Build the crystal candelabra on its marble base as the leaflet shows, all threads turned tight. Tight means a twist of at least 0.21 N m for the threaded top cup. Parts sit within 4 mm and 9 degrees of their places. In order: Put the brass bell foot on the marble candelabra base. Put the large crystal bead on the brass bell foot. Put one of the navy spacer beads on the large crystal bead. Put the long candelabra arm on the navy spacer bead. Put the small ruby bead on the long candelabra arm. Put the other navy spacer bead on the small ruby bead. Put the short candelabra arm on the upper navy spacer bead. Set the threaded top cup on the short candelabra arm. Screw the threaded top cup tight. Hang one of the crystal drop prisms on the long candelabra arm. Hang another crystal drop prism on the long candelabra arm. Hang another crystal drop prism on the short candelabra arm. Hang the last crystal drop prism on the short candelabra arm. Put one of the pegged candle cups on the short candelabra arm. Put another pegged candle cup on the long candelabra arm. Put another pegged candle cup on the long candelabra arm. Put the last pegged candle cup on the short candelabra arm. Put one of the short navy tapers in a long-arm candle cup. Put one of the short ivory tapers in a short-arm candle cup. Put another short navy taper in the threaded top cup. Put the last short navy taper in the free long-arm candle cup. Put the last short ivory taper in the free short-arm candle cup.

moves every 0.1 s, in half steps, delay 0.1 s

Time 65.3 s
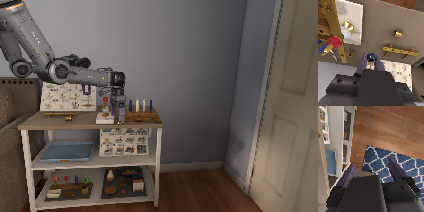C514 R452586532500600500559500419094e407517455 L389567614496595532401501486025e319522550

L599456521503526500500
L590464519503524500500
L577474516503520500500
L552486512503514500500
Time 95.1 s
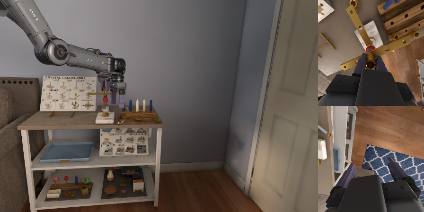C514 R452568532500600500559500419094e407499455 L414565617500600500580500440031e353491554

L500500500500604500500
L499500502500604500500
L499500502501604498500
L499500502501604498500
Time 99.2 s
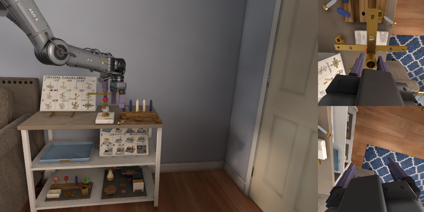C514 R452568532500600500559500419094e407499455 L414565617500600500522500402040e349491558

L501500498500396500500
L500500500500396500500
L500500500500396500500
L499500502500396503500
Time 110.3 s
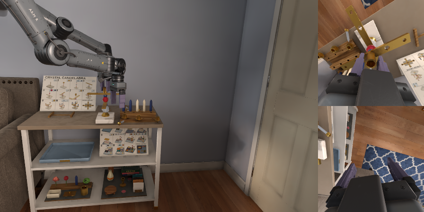C514 R452568532500600500559500419094e407499455 L414565617500600500410500544041e371469560

hold
hold
L500500500500502500485
hold
hold
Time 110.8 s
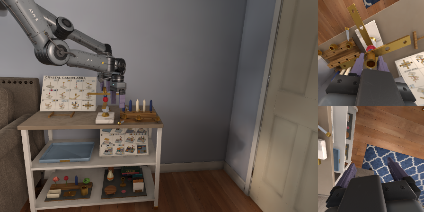C514 R452568532500600500559500419094e407499455 L414564617500600500410500543041e371469560

hold
hold
hold
L500500500500514500500
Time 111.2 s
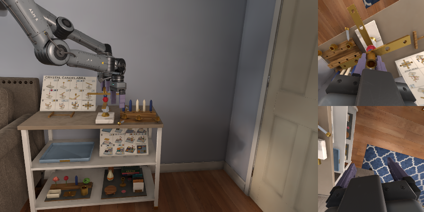C514 R452568532500600500559500419094e407499455 L414564617500600500410500544031e371469560

L500500500500540500500
L500500500500568500500e496518486
L500500500500590500500
L500500500500602500500
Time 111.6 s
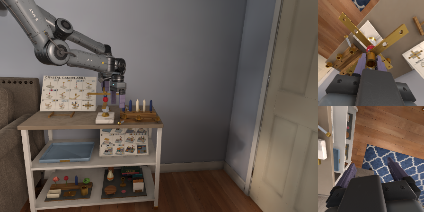C514 R452568532500600500559500419094e407499455 L414564617500600499440501580031e370472558

L499500502500606500500
L499500502501606498500
L499500502501606498500
L499500502500606500500
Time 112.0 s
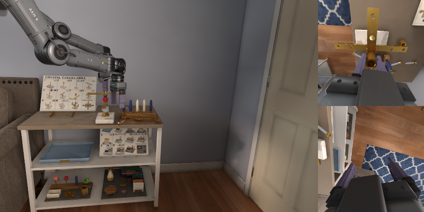C514 R452568532500600500559500419094e407499455 L414565617500600499506501600031e368476556

L499500502502606501500e474536487
L499500502501606498500
L499500502501606498500
L499500502500606500500
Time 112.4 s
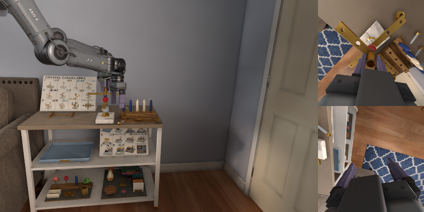C514 R452568532500600500559500419094e407499455 L414565617500600500583500556031e362485553

L500500503500606500500
L500500503500606500500
L500500503501606498500
L500500503501606498500
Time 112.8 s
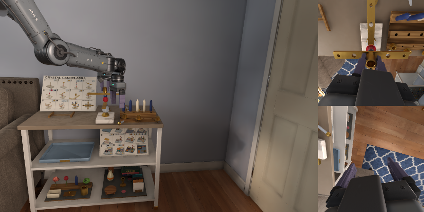C514 R452568532500600500559500419094e407499455 L414565617500600500598500478031e355490553

L500500503500606500500
L500500503500606500500
L500500503501606498500
L500500503501606498500
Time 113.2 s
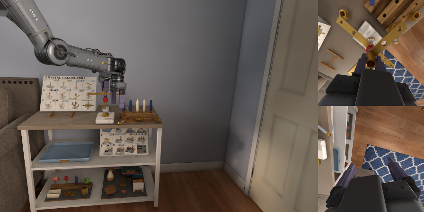C514 R452568532500600500559500419094e407499455 L414565617500600500551500414031e351491555

L500500503500606500500
L502500501500604500500
L502500501501604498500
L502500501501606498500
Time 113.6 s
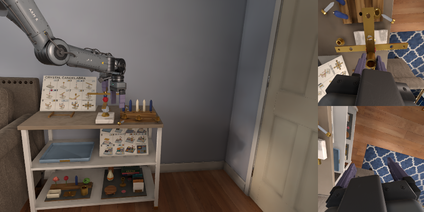C514 R452568532500600500559500419094e407499455 L414565617500600500473500404031e349490560

L502500501500606500500
L502500501500606500500
L502500501500606500500
L502500501500606500500
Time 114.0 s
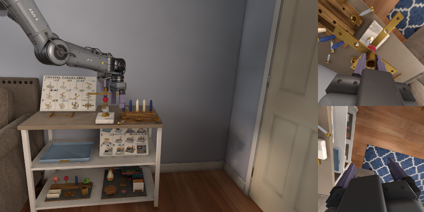C514 R452568532500600500559500419094e407499455 L414565617500600500417500445031e349486565

L500498500500604500500
L500498500500604500500
L500498500500606500500
L500498500500606500500e511474514
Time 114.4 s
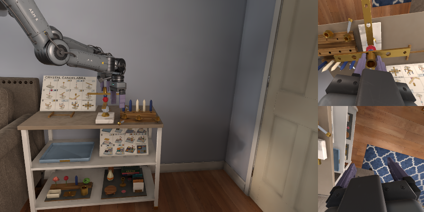C514 R452568532500600500559500419094e407499455 L414565617500600500405500532031e351477572

L500498500500606500500
L500498500500596500500
L500498500500578500500
L500498500500552500500
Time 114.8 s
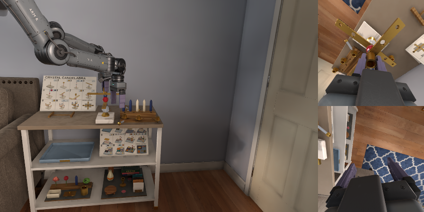C514 R452568532500600500559500419094e407499455 L414565617500600500444500583031e353473574

L499498502500524500500
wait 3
L499498502500498500510
hold
hold
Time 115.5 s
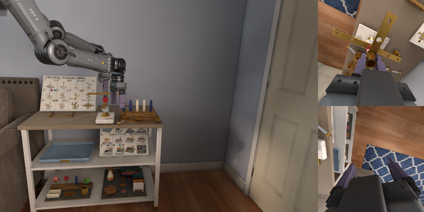C514 R452568532500600500559500419094e407499455 L414565617500600500459500591031e354471575

hold
hold
hold
L501500498500484500500
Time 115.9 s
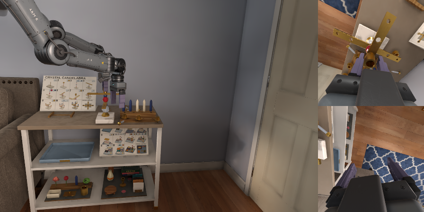C514 R452568532500600500559500419094e407499455 L414564618500600500459500591041e354471575

L501500498500460500500
L500500500500434500500e492518494
L500500500500412500500
L498502499500400500500
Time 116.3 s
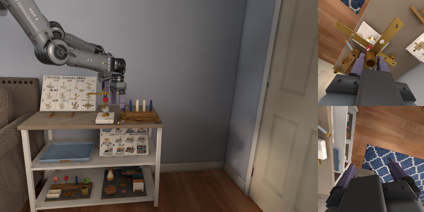C514 R452568532500600500559500419094e407499455 L414564617500600500428500570041e352475574

L500500500500398500500
L502500501500398500500e490528481
L501500498500396500500
L498502499500396500500
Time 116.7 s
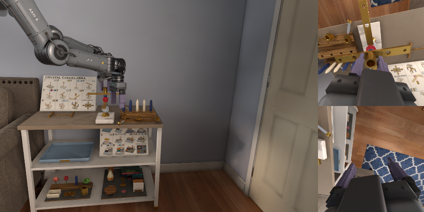C514 R452568532500600500559500419094e407499455 L414564618500600500400500499041e350481570

L500500500500398500500
L500500500500398500500
L500500500500398500500
L500500500500396500500
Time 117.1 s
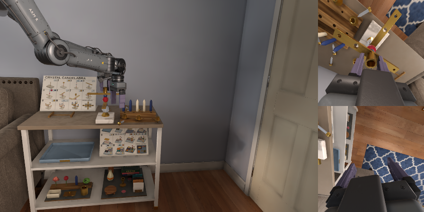C514 R452568532500600500559500419094e407499455 L414565617500600499431500428041e349487564

L500500500500396500500
L500500500502398501500
L503500500502398501500
L500500500500398500500
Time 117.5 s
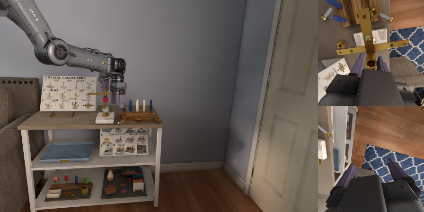C514 R452568532500600500559500419094e407499455 L414564617500600500503500400041e349490558

L500500500500398500500
L500500500500398500500
L502500501500398500500
L500500500500398500500
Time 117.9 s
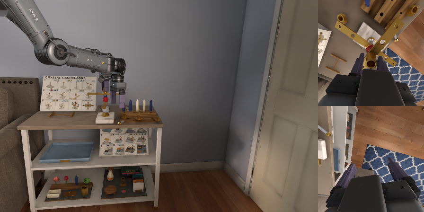C514 R452568532500600500559500419094e407499455 L414565617501600499573499432041e352491554

L500500500500398503500
L500500500500398503500e531482494
L502498501500398500500
L500500500500398500500
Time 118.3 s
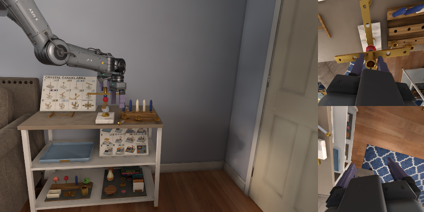C514 R452568532500600500559500419094e407499455 L414565618500600500600500494041e356489553

L499500502502398501500
L500500500502398501500
L500500500500398500500
L500500500500398500500
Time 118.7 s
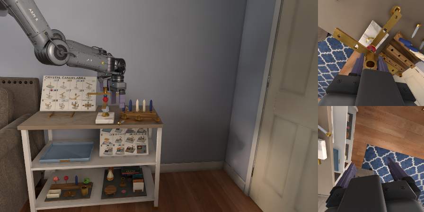C514 R452568532500600500559500419094e407499455 L414565617500600500567500574041e364482553

L500498500499398502500
L500500500499398502500
L500500500500396500500
L501500498500396500500
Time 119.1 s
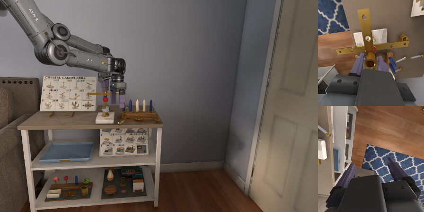C514 R452568532500600500559500419094e407499455 L414565618500600500505500600041e368476556

L500500500500398500500
L500498503500408500500
L500500500499424502500e502486510
L500500500499448502500
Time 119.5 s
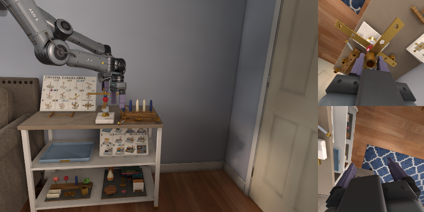C514 R452568532500600500559500419094e407499455 L414564617501600500429501571041e370471559

hold
L500500500500496500500
hold
hold
L500500500500500500485
